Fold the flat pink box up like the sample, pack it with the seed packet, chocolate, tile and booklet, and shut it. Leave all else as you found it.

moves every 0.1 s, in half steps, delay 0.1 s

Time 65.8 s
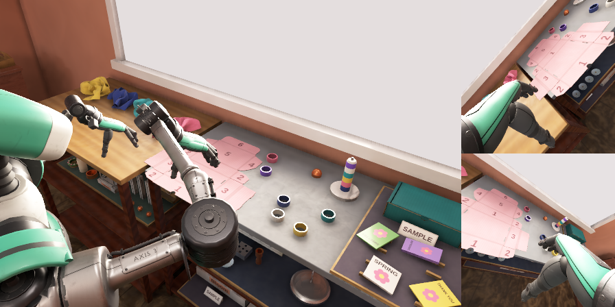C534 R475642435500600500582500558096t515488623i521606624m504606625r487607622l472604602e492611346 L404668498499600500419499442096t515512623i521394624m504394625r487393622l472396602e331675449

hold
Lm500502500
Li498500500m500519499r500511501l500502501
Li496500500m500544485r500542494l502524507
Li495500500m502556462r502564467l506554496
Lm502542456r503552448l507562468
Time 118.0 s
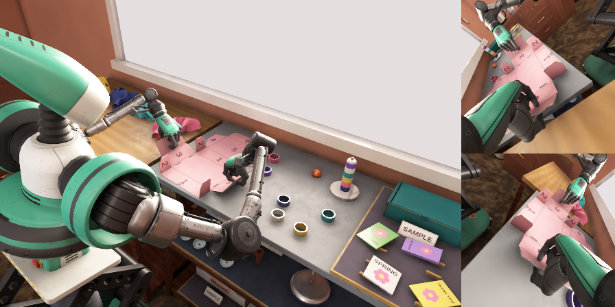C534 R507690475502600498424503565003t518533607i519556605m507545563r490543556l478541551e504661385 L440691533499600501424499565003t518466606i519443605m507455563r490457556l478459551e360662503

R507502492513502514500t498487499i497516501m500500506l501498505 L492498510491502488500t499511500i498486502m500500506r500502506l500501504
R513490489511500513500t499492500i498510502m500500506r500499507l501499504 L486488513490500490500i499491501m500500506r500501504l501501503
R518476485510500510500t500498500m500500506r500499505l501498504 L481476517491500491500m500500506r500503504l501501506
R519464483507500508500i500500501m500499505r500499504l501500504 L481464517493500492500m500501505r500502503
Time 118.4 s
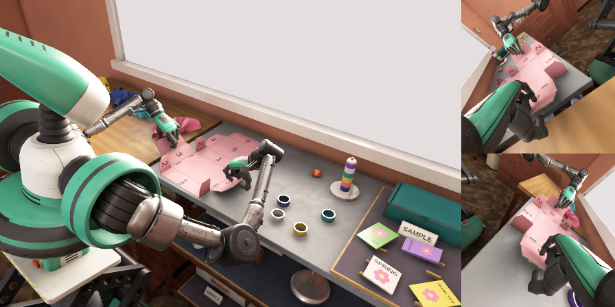C534 R509689473493600507425490566023t516521606i517572607m507545570r490541562l478539555e504662381 L438690535507600494425509565021t517478606i517428607m507455570r490459561l478460554e359661503

R515458485t500501500r500500502l501500504 L484456512r500501503
R507446495500500500500r500500502 L494446503502500501500r500500502l500500502
R487438502497500494500t500502501i500497500m500500501 L507438492504500505500t499503500i499497500
R444436498500500488500t500502500i500498499 L530442475506500506500t498509504i498491504r500499502
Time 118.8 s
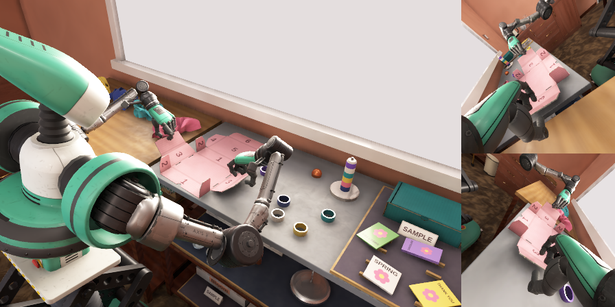C534 R511679471491599509425488565021t517522606i517572608m507544574r490541565l479539559e506659381 L436680537509599493425512565021t517478606i517428607m507456574r490460565l478461559e359658505

R400442490503502481500t500505499i501495498m500500498r500500498l500500498e506496473 L549448456505500503500t498513511i498486512
R377446482505502478500t500500499i500499500m499500500r500499500l500499500 L558452445506500501500t499514515i499484517
R375450481507500479500t500503499i500496499m500500499r500500499l500500499 L562456443508500502500t500516514i500483513
R397466484515500476500t500499501i499501501m500500501r500500501l500500501 L573480435508500502500t500517508i500485506
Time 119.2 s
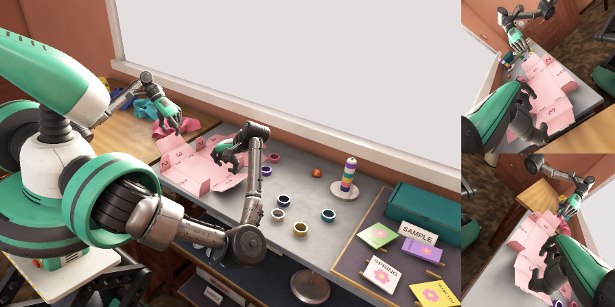C534 R488666469507599512425498566016t517524606i517568607m506544573r490540565l479539559e507658377 L448668527507600498425506566049t515496622i515407624m507456574r490459566l478461559e366657506

R424486488523500474500i500501501m500500501r500500501 L586508427508500502500t502515502i501490500
R459508491529502473500 L595536420508500502500t500509499i500492498
R483522493528500474500i500501500 L588546423510500503500t500506499
R496518495518500485500 L555534450
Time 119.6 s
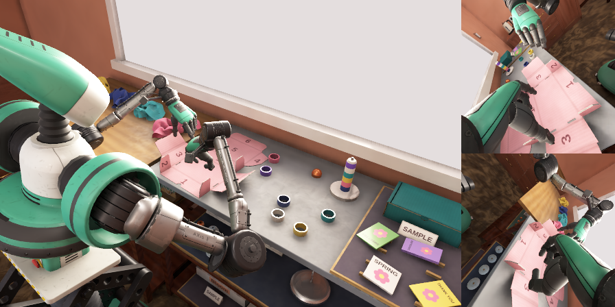C534 R479665468524593527425500567017t517524607i517569608m506544574r490540566l479539559e506660370 L464672514505600503425501566069t516510624i515396624m507456574r490459566l478461559e377659502

L520514481i500499500
hold
hold
hold
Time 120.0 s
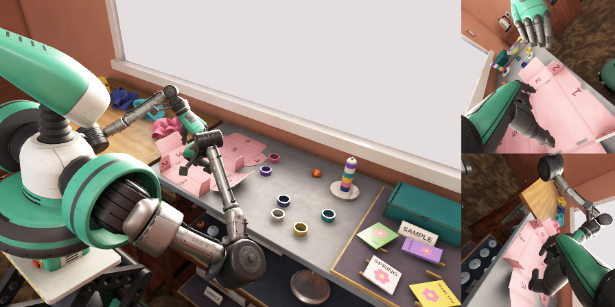C534 R478667468528591532425500566017t517524607i517569608m506544574r490540566l479539559e505660368 L468675510504600505425500566072t515512623i515394623m507456574r490459566l478461559e378660501

R501500498
R501500498
R499500497
hold
